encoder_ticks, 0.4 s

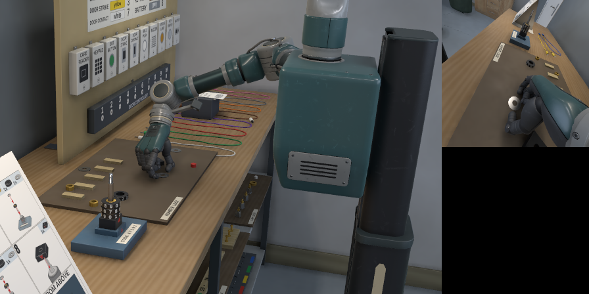R joints 81 74 -105 82 133 -69 -81, 434 -347 6, -22 7 -97, 23 97 1, 27, tips 17 18 106, 16 76 107, 6 43 74, -10 40 66, -21 39 60. Torso joints 644. Base. Camera 16 1088 605, 17 -93 -32, -98 -20 6
2966,2884,859,2981,3567,1267,1129,27,17,18,106,16,76,107,6,43,74,-10,40,66,-21,39,60,644,0,0,2048

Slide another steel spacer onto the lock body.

2962,2883,858,2979,3569,1270,1126,19,17,23,106,17,69,107,6,44,74,-10,40,65,-21,39,59,644,0,0,2048
